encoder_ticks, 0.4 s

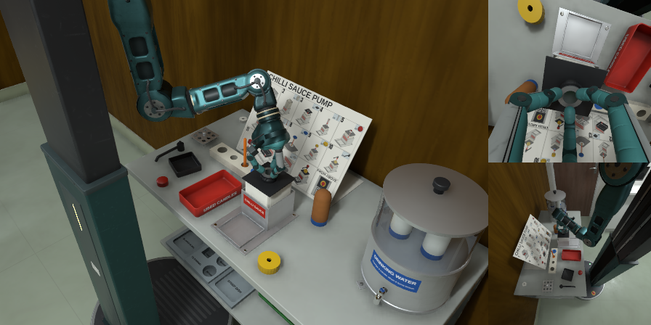R joints 39 -3 108 -37 -88 -117, 282 -246 178, 1 -1 -100, 27 96 -1, 26, tips 0 -22 152, 17 10 151, -19 11 151. Torso joints 839. Base. Camera -382 -836 907, 54 56 -62, 72 -69 1
2487,2019,3279,1632,1051,716,26,0,-22,152,17,10,151,-19,11,151,839,0,0,2048

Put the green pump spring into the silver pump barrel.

2469,2015,3318,1632,1022,695,33,0,-22,152,22,13,152,-23,13,153,839,0,0,2048
